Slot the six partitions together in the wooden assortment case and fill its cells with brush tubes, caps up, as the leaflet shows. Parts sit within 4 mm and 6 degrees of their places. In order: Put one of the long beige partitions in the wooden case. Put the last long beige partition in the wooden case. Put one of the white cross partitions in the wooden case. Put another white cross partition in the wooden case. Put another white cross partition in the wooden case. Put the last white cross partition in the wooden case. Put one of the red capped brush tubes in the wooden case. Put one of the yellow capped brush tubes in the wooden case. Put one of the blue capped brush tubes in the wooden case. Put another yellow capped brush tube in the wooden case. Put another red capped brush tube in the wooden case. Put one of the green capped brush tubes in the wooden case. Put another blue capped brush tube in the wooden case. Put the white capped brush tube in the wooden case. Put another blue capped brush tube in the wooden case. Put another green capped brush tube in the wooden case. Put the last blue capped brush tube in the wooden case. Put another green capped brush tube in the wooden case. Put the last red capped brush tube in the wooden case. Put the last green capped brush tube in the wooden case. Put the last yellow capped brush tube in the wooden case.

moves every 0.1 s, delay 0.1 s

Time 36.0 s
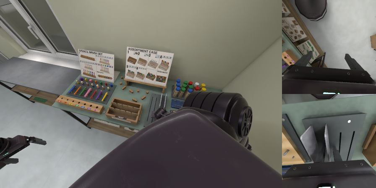C554 R536700330508596528403500525024e583609250 L361645261500600500425500434110e381548195 E459554

hold
hold
hold
hold
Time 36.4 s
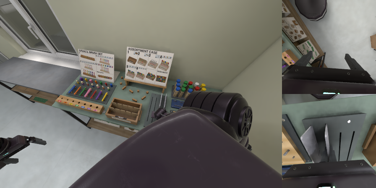C554 R536699330508596528403500525003e583609250 L361645261500600500425500434110e381548195 E459554

hold
R501491500
R501481500
R501468499
R500457499
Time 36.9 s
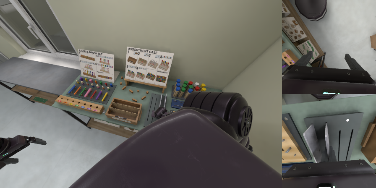C554 R536694330507596528403500525002e584607247 L361645261500600500425500434110e381548195 E459554

R495451500
R488451503
R475460507
R461472511
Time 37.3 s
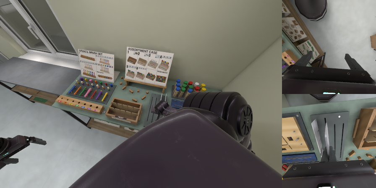C554 R533675331507596529403500525002e581607242 L361645261500600500425500434110e381548195 E459554

R452484514
R449494514
R449498513
R448499512
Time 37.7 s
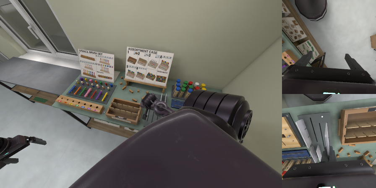C554 R510667336508595529403501525002e577616268 L361645261500600500425500434110e381548195 E459554

R447499512
R448499512
R447499512
R448499513
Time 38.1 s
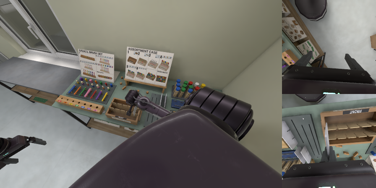C554 R487667342508596528403501526002e560622286 L362645261500600500425500434110e381548194 E459554

R448500513
R448501513
R449504512
R452509511
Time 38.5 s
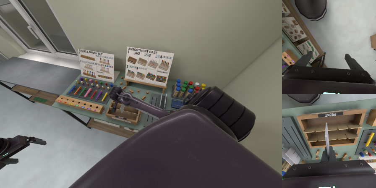C554 R466667347508596528403501526002e544622294 L362645260500600500425500434110e381548194 E459554

R462515509
R473519507
R487517503
R497511500
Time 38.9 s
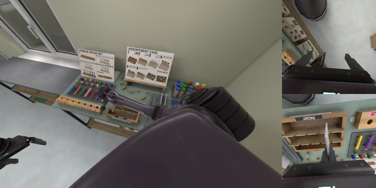C554 R448674352508596528403501526002e527618299 L362645260500600500425500434110e382548194 E459554

R502505499
hold
hold
hold
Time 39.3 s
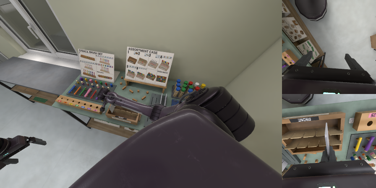C554 R447676352507596529403500525002e526619299 L362645260500600500425500434110e381548194 E459554

R502505499
R502509499
R502512499
R502513499
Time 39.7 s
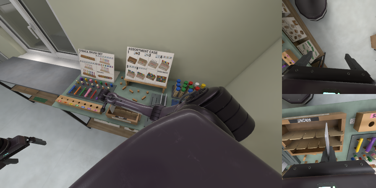C554 R447679352508596528403500525002e526619299 L362645260500600500425500434110e382548194 E459554

R502513499
R501513500
R501513500
R502513500
